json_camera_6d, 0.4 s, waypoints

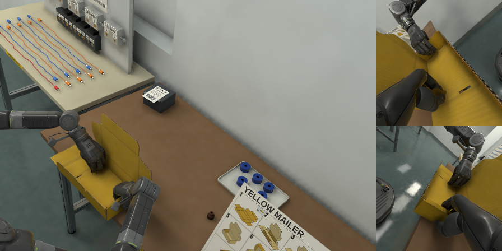R -240 293 1366, -14 73 67, -65 -58 50, 5, tips 14 40 123, 21 59 124, 4 62 123, -13 63 121, -28 64 109. L -375 172 1493, 0 70 71, -77 -46 45, 0, tips 17 -39 123, 20 -50 125, 5 -49 124, -12 -46 120, -27 -48 109. Base. Camera 1171, 12 -74 -66
{"right": {"position": [-0.240, 0.293, 1.366], "rotation": [-0.751, 0.362, -0.553, -0.645, -0.581, 0.496], "gripper": 0.005, "thumb": [0.014, 0.040, 0.123], "index": [0.021, 0.059, 0.124], "middle": [0.004, 0.062, 0.123], "ring": [-0.013, 0.063, 0.121], "little": [-0.028, 0.064, 0.109]}, "left": {"position": [-0.375, 0.172, 1.493], "rotation": [-0.641, 0.548, -0.537, -0.767, -0.457, 0.450], "gripper": 0.000, "thumb": [0.017, -0.039, 0.123], "index": [0.020, -0.050, 0.125], "middle": [0.005, -0.049, 0.124], "ring": [-0.012, -0.046, 0.120], "little": [-0.027, -0.048, 0.109]}, "base": [0.000, 0.000, 0.000]}

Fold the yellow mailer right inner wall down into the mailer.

{"right": {"position": [-0.243, 0.294, 1.368], "rotation": [-0.751, 0.360, -0.554, -0.645, -0.582, 0.496], "gripper": 0.006, "thumb": [0.014, 0.040, 0.122], "index": [0.021, 0.060, 0.124], "middle": [0.004, 0.063, 0.123], "ring": [-0.013, 0.064, 0.121], "little": [-0.028, 0.065, 0.109]}, "left": {"position": [-0.379, 0.183, 1.499], "rotation": [-0.645, 0.537, -0.544, -0.764, -0.465, 0.446], "gripper": 0.000, "thumb": [0.019, -0.070, 0.106], "index": [0.019, -0.030, 0.115], "middle": [0.005, -0.043, 0.121], "ring": [-0.012, -0.045, 0.119], "little": [-0.026, -0.049, 0.109]}, "base": [0.000, 0.000, 0.000]}
